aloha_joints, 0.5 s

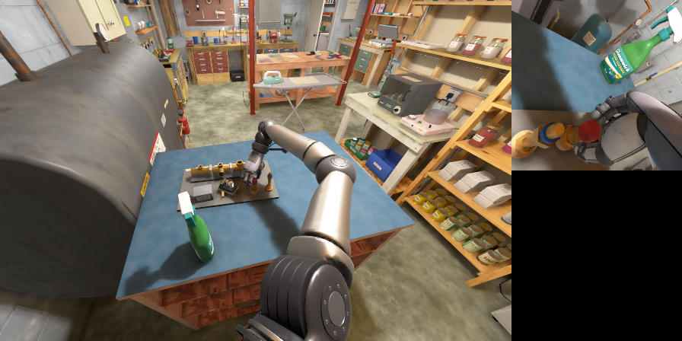R joints 133 90 43 70 -53 -97 -106, 358 -469 76, 0 1 -100, 6 100 1, 38, tips 13 14 104, 18 65 105, 3 65 105, -10 65 102. Torso joints 808. Base. Head -57 43. Camera 97 -70 577, 39 -61 -69, -84 -54 0
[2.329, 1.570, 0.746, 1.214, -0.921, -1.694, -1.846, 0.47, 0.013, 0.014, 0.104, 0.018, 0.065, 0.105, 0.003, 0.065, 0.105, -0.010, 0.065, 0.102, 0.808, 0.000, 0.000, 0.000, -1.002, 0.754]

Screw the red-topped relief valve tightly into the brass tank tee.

[2.331, 1.571, 0.747, 1.216, -0.921, -1.692, -1.839, 0.28, 0.013, 0.021, 0.104, 0.018, 0.057, 0.105, 0.003, 0.055, 0.105, -0.010, 0.055, 0.102, 0.808, 0.000, 0.000, 0.000, -1.000, 0.754]
